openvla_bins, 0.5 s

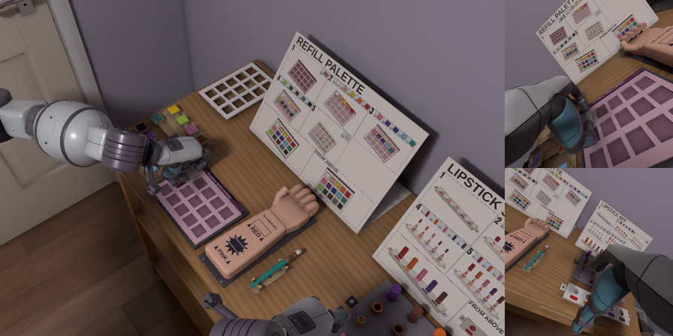R 79 303 896, 0 59 81, 83 -45 33, 119, tips 21 -14 152, 30 130 154, 6 130 155. L -157 14 1309, 5 46 88, -78 57 -25, 11, tips 24 -36 133, 26 -81 136, 9 -55 81. Camera 1083, 0 -59 -81

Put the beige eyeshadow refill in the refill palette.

128 128 128 128 128 128 255 128 128 128 128 128 128 128 128 128 91 108 126 116 124 130 37 128 131 128 128 125 128 128 128 135
